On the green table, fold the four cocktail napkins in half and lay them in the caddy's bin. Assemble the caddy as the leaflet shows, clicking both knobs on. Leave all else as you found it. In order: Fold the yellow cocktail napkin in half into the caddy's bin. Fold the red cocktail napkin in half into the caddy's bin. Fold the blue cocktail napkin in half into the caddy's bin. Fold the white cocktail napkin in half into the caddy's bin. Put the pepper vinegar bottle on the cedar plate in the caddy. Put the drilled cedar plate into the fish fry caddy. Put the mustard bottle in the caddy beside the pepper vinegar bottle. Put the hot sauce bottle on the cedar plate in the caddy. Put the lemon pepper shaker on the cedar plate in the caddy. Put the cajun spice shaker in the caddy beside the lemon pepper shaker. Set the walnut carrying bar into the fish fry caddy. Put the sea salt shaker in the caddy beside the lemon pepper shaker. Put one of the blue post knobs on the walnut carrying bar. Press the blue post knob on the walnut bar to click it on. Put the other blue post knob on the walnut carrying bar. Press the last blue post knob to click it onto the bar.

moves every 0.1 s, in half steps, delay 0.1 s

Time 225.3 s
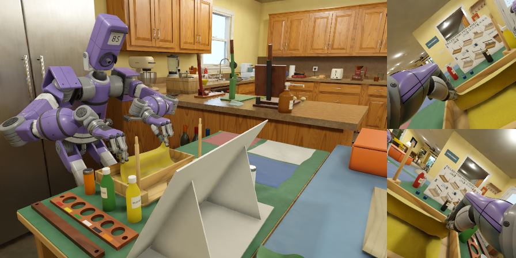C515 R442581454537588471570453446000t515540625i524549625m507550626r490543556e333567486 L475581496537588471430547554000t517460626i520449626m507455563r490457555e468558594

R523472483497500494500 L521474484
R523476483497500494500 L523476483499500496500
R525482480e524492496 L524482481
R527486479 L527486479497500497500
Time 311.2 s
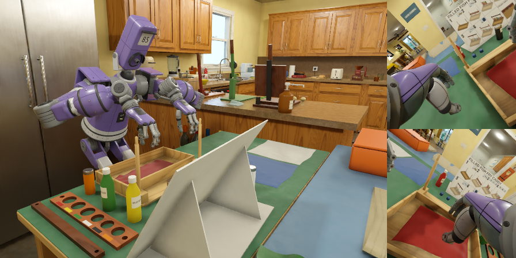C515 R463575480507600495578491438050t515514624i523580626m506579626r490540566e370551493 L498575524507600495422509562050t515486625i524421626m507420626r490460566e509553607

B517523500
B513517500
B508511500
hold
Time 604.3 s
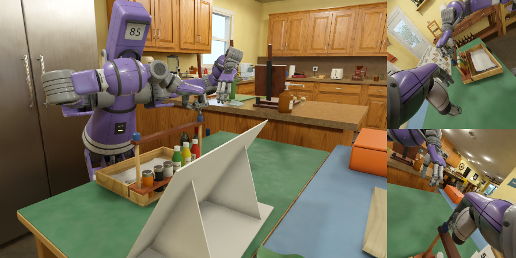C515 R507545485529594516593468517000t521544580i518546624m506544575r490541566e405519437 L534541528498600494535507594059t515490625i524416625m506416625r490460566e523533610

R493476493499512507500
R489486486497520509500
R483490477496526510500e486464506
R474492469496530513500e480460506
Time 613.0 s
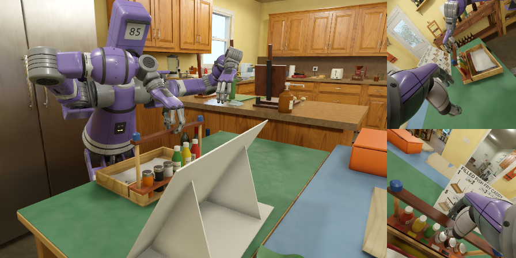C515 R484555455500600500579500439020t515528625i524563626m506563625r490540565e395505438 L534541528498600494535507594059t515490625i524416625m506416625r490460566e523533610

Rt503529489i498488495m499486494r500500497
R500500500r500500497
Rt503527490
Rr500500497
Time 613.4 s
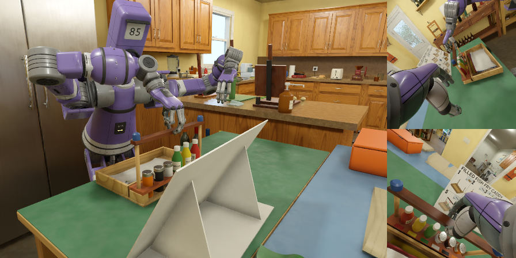C515 R484555455500600500579500439018t515530624i523563625m506563625r490540561e395505438 L534541528498600494535507593059t515490625i524416625m506416625r490460566e523533610

hold
Rm500485494r500501497
hold
hold
R500498500r500501498
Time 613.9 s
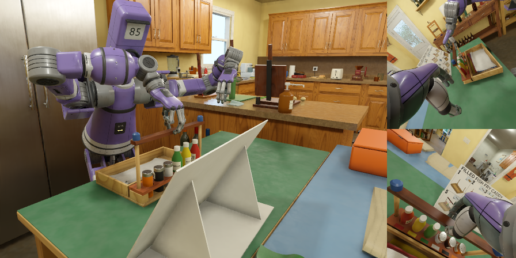C515 R484555455500600500579500439018t515530624i523563625m507563625r490541557e395505438 L534541528498600494535507593059t515490625i524416625m506416625r490460566e523533610

hold
hold
R500498500
R500496500
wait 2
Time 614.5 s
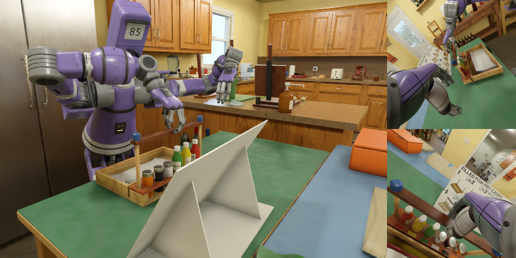C515 R484555455500600500579500439018t515529624i523563625m507563625r490542556e395505438 L534541528498600494535507594059t515490625i524416625m506416625r490460566e523533610

hold
Rt501515496i499494498m499492497
R500500500t500501500i500500501m500499500
Rt500499500i500501500m500501500
Rt500499500i500502500m500502500
Rt500499499i500502499m500502499
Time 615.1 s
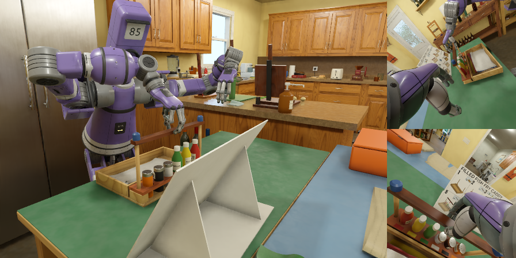C515 R484555455500600500579500439022t515527625i523564625m507564626r490542556e395505438 L534541528498600494535507593059t515490625i524416625m506416625r490460566e523533610

Rt500498500i500503500m500503500
Rt500492500i500509501m500509500r500499504
Rt500491500i500509501m500510500r500498506
Rt500493500m499507500r500498506
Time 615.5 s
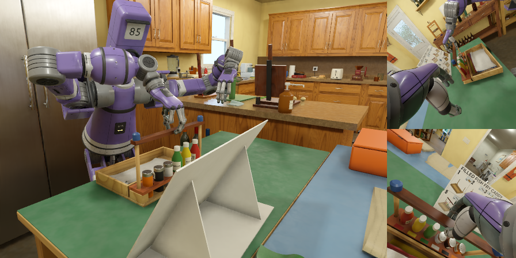C515 R484555455500600500579500439033t515523624i523571625m507570626r490541558e395505438 L534541528498600494535507593059t515490625i524416625m506416625r490460566e523533610

Rt500497500r500499506
R499498501
R499484501r500500503
R499468501i501500500e494478509
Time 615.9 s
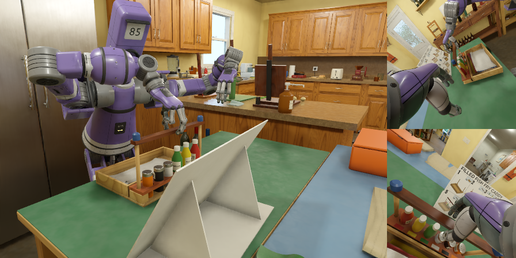C515 R484555455500600500579500439042t515518624i523575626m506575626r490540565e395505438 L534541528498600494535507594059t515490625i524416625m506416625r490460566e523533610

R499462501r500500501
R496464501499498499500
R489470500499494499500
R479476499500492500500t500498500i500503500m500503500
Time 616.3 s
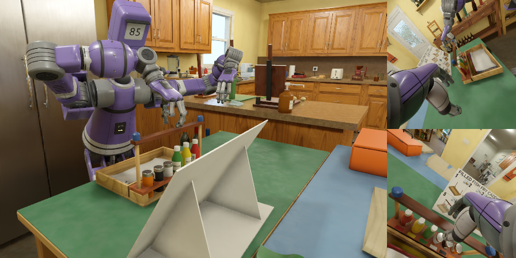C515 R483547455501600500580499440042t515518624i524575626m506575626r490540566e393501440 L534541528498600494535507594059t515490625i524416625m506416625r490460566e523533610

R462480496500490500500t500493500i500508500m500508500
R445480493500486500500t500487500i500513500m500513500
R426482486500484500500t500483500i500516500m500516500
R414484479501484501500t500482500i499515500m500517500
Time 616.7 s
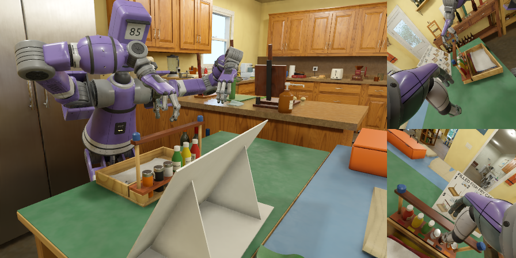C515 R475543454501600499585499447061t515509625i524585626m506585626r490540566e381502438 L534541528498600494535507593059t515490625i524416625m506416625r490460566e523533610

R406490472501482501500t500487500i500513500m500513500e395524498
R406494467501480501500e393532504
R411500462500480500500e395538509
R412504458499478501500
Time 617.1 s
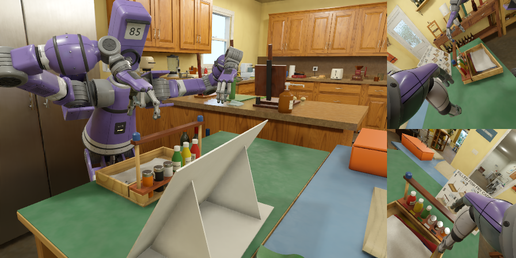C515 R456541448501600500591499458093t515493625i524601626m506600626r490540566e359509438 L534541528498600494535507593059t515490625i524416625m506416625r490460566e523533610

R412504455500478503500
R408506451501476501500
R409506450501476501500
R412508450499478501500
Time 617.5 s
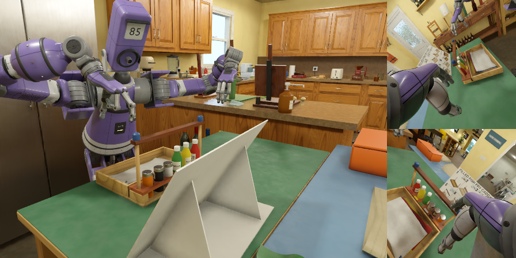C515 R437542439501600500596499474093t515493625i524601626m506601626r490540566e340519443 L534541528498600494535507593059t515490625i524416625m506416625r490460566e523533610

R415508453499478501500
R420508452500480500500
R428508454501482501500
R436510457500484503500
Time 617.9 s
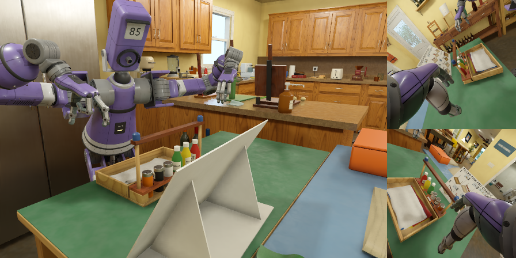C515 R420544429501600500599499488093t515493625i524601626m506601626r490540566e330526450 L534541528498600494535507593059t515490625i524416625m506416625r490460566e523533610

R442512457499486501500
R449512458499488501500
R457510461500490500500
R463510463501490501500
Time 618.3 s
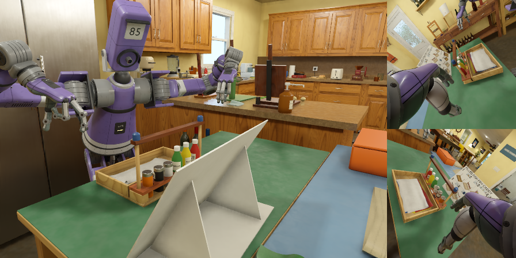C515 R408546421501600500600499498093t515493625i524601626m506601626r490540566e326528453 L534541528498600494535507593059t515490625i524416625m506416625r490460566e523533610

R469510466500492500500
R471510469499494501500
R473508473499494501500
R476506476499494501500
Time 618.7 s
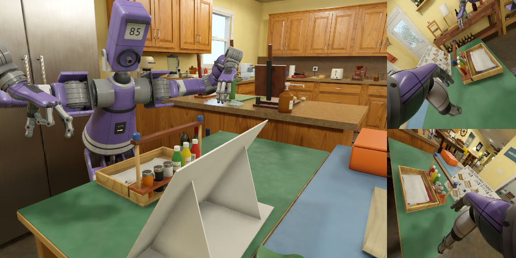C515 R402548414501600500600499504093t515493625i524601626m506601626r490540566e326529453 L534541528498600494535507593059t515490625i524416625m506416625r490460566e523533610

R484506485500496500500
hold
R500500500
hold
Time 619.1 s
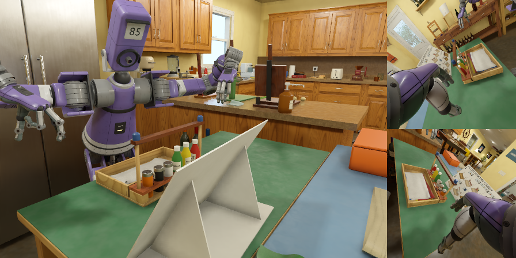C515 R399549411501600500600499506093t515493625i524601626m506601626r490540566e326529453 L534541528498600494535507594059t515490625i524416625m506416625r490460566e523533610

hold
hold
hold
hold
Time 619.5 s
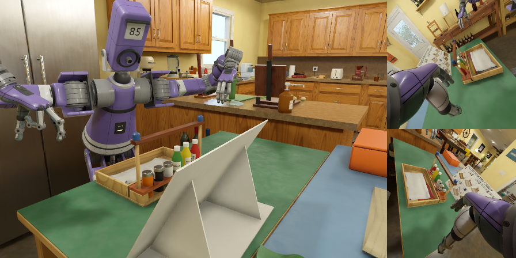C515 R399549411501600500600499506093t515493625i524601626m506601626r490540566e326529453 L534541528498600494535507594059t515490625i524416625m506416625r490460566e523533610

hold
hold
hold
hold
